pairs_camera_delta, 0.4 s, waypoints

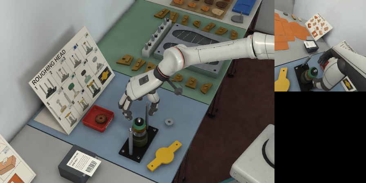R 12 85 1495, -1 69 73, -99 9 -10, 64, tips 21 24 176, 33 109 178, 9 109 178, -14 57 93, -30 56 84. Base. Camera 1350, 0 -68 -73

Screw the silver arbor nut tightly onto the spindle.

position x=+50 y=-51 z=-1 rotation rx=+0.1 ry=-9.0 rz=-10.1 grip=-27 thumb thumb_x=+1 thumb_y=+14 thumb_z=-1 index index_x=+0 index_y=-12 index_z=+0 middle middle_x=+0 middle_y=-12 middle_z=-1 ring ring_x=+0 ring_y=+0 ring_z=+0 little little_x=+0 little_y=+0 little_z=-1 | base forward=+0 left=+0 turn_left=+0.0
